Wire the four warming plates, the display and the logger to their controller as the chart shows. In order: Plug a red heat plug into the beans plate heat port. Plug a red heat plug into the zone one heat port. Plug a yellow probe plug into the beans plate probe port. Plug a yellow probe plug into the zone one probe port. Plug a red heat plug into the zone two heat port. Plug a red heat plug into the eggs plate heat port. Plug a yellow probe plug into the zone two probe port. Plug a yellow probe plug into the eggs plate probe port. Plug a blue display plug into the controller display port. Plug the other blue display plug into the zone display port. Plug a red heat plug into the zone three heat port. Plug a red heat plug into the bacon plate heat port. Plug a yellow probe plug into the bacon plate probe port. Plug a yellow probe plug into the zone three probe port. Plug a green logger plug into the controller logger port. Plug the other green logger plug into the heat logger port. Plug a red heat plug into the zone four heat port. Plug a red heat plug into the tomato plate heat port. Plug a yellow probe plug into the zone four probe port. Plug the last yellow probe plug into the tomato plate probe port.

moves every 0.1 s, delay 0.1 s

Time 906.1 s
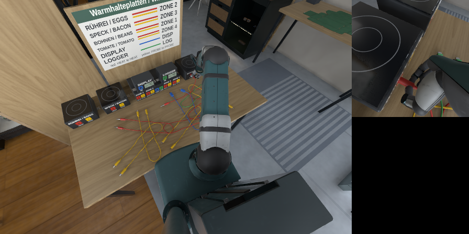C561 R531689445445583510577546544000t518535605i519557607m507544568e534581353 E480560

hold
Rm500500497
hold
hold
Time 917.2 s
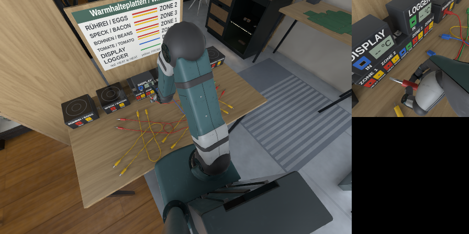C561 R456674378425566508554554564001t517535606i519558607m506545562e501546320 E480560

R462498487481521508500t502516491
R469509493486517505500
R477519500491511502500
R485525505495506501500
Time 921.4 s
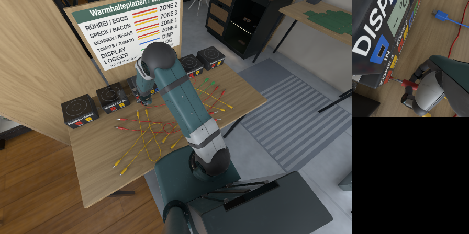C561 R436688383428569507567568528001t518535606i519558606m506545562e487561328 E480560

R498500504
R498500503
hold
hold
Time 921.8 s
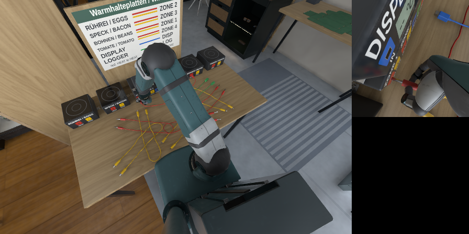C561 R436689385428569506568568527001t518535606i519558606m506545562e486562329 E480560

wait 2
R498499504499501500500
R495499508499501499500
R495499508499501499500
R496499506
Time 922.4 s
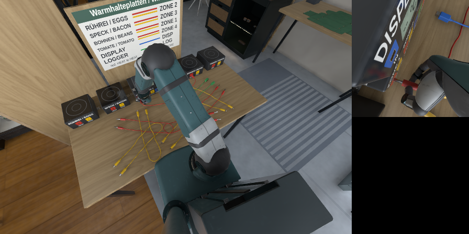C561 R435689387429570506569568526001t517535605i519558606m506545562e486564330 E480560

R496499506500500500500
R496499506
R495499507
R495499508
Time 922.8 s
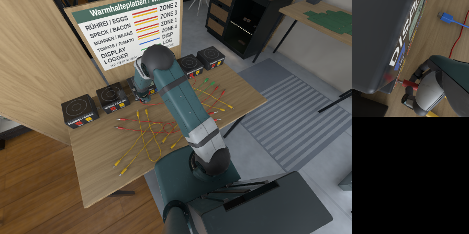C561 R434688388429570506569568525001t517536605i519558606m506545562e485564330 E480560

R494499508
R493499509
R493499509
R494498508
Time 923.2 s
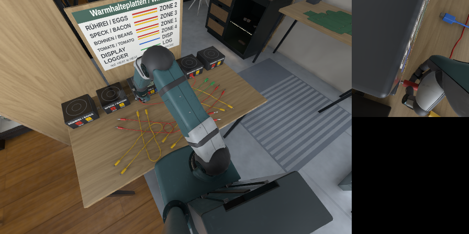C561 R432688390429570506569568525001t516536605i519558606m506545562e485566331 E480560

hold
hold
hold
R498499503
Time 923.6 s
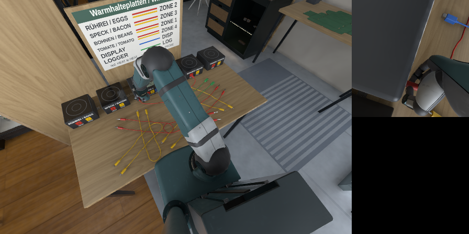C561 R432688391429570506569568525001t516536605i519558606m506545562e485566331 E480560

R499500501t503512494i502488494
Rt501504498i501496498
Rt500499500i500501500
Rt500497500i500503500
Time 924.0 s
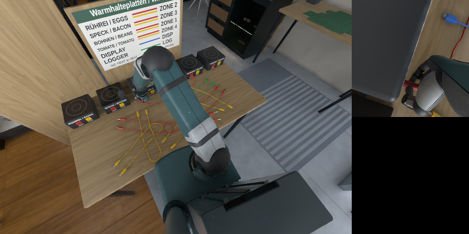C561 R432688391429570506569568525002t516535606i518558607m506545562e485566331 E480560

Rt500495501i500504500
Rt500493502i499506500m500499505
Rt501495501i499506501m500498507
Rt501498500i499503501m500498508
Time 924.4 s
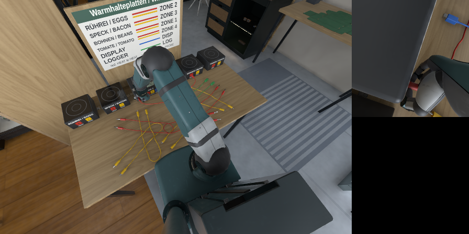C561 R432688391429570506569568525010t516529607i518564607m506544565e485566331 E480560

Rm500500506
R500500500m500501506
Rm500502506
Rm500501505
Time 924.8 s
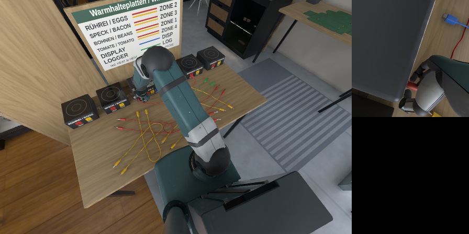C561 R432688391429570506569568525012t517528606i517566608m506543571e485566331 E480560

Rm500501505
R500501500m500501505
R505496499500501500500
R510490498t500497500i500503500m499501504
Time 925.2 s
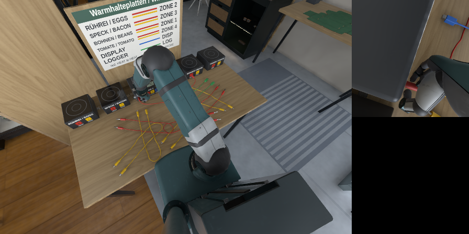C561 R433687391429570506569568525012t517528606i517566608m507544576e486565330 E480560

R514483496500502500500m499500500
R516478493m500500498
R515471486502497500500
R512468480505491501500m500499498
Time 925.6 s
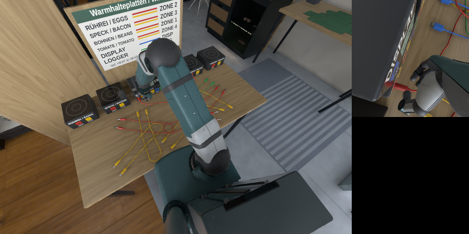C561 R439679388429570508569568524016t517525606i517569608m506544576e490559328 E480560

R507476480510482501500
R502487482514475500500
R499493484516472499500
R498494483518472498500
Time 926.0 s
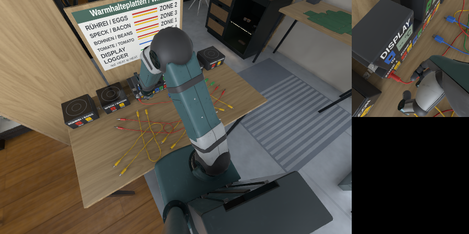C561 R441670379428570497554559560016t517525606i517569608m506543574e496547318 E480560

R498493482519472497500
R498493482519473496500
R498494483520474495500
R497493482521474495500
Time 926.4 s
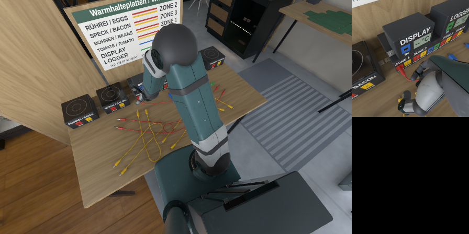C561 R441667371436576490525533591016t517525606i517569608m506543574e498544314 E480560

R497493482521476494500
R497494483519479494500
R498496486515484495500
R498497491510489497500
